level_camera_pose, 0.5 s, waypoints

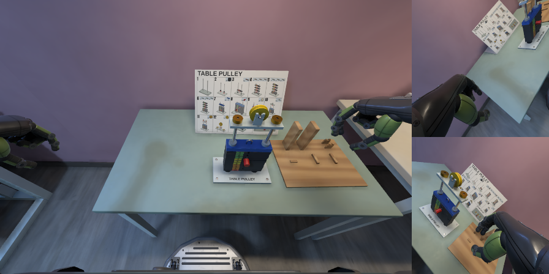R 337 276 241, -3 100 2, -28 -3 96, 31, tips 15 24 124, 24 70 125, 6 70 126, -10 40 66, -22 40 59. L -395 307 213, 1 100 0, -43 1 -90, 23, tips 15 -20 125, 15 -74 125, 6 -43 74, -10 -40 66, -21 -39 60. Base. Head 0 49. Camera 584, 0 75 66, 100 0 0
R584569310497600502472497596031t500500500i500500500m500500500r500500500l500500500 L401577303501600500457501410023t500500500i500500500m500500500r500500500l500500500 B500500500 E500500

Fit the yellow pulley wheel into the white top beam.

R601575303500600501459499591031r500500499 Li500499500r500500499
